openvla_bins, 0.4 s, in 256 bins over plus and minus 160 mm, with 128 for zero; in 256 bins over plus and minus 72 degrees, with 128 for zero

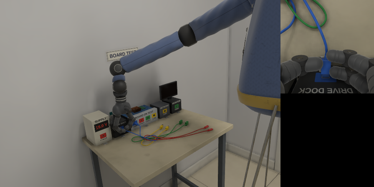R -95 214 1204, 6 96 27, -81 21 -55, 7, tips 0 -19 158, 15 8 160, -15 15 160. Base. Camera 585, -10 -95 -29

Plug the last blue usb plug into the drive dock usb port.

127 128 129 128 128 128 0 128 131 126 128 126 127 128 126 127 128 128 128
